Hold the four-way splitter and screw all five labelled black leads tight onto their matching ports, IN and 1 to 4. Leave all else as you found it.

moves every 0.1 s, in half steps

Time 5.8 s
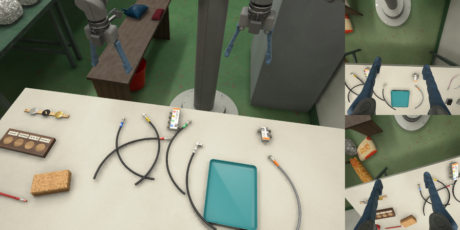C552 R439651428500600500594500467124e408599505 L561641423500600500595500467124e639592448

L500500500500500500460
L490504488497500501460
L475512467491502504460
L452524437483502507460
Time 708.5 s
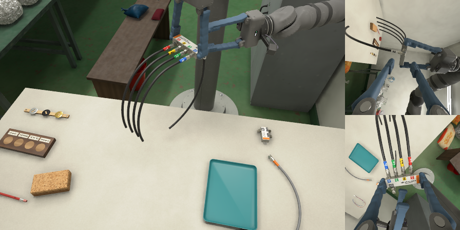C552 R506605393494600496435499576097e468566463 L522605402406496467503400502049e657611463

R389528463504464497500 L601504536e573530581
R393538467505456496500 L577502529e555524564
R405556480505448496500 L547500518e531516541
R416574493505448496500 L524500510e516510522
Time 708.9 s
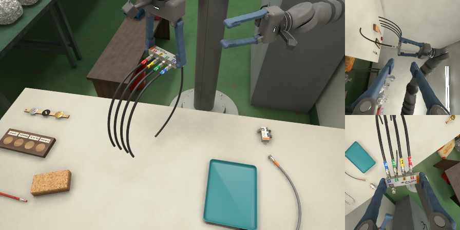C552 R490610388498600498421499561097e464572463 L536605407405496468503400502049e667614474

R427594507504452497500 Le504506509
R433608517502462496500
R433616524501474498500
R434622527
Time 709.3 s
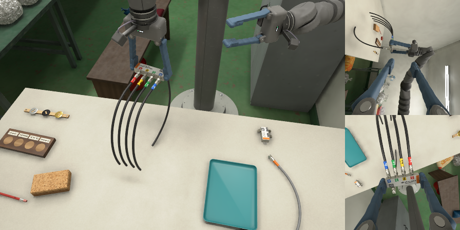C552 R479625390500600499409500541097e454585466 L537605408405496468503400502049e668615475

R434624527
R436626528
R439628527e455594540
R442632524
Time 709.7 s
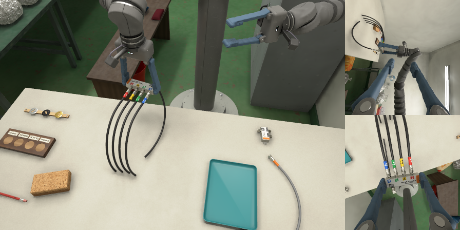C552 R469644394500600500408500539097e445599471 L537605408405496468503400502049e668615475

R454636519
R465640516
R477642510
R483638507
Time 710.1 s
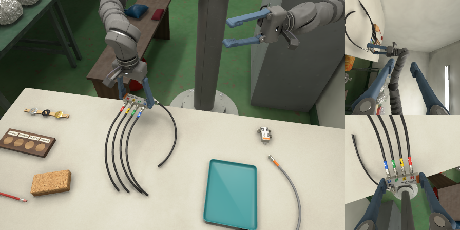C552 R463665396500600500408500539097e442612476 L537605408405496468503400502049e668615475

R489618503
R494592503
R497556501
hold
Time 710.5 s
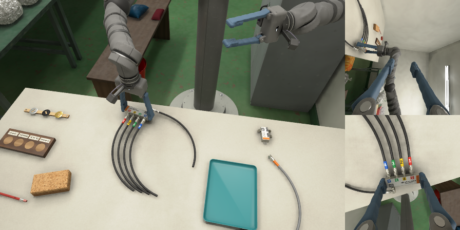C552 R462681397500600500408500539097e444619479 L537605408405496468503400502049e668615475

hold
hold
hold
hold
hold
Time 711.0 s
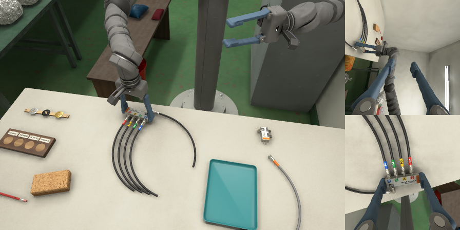C552 R462683397500600500408500539097e444620479 L537605408405496468503400502049e668615475

hold
R502496501
hold
hold
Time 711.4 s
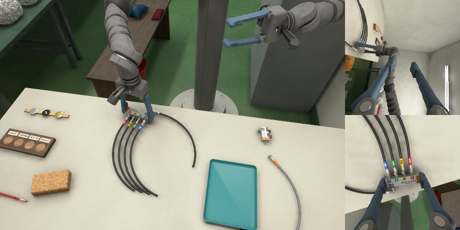C552 R462682397500600500408500539097e444620479 L537605408405496468503400502049e668615475

R500498500
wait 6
R500502500
R500506500
R500510500
R500512500
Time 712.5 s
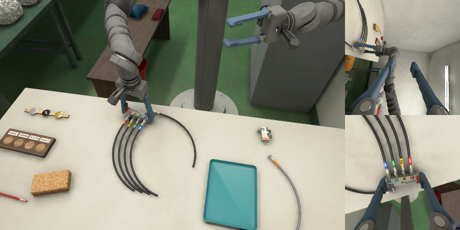C552 R462683397500600500408500539097e444620479 L537605408405496468503400502049e668615475

R500512500
R500512500
hold
hold
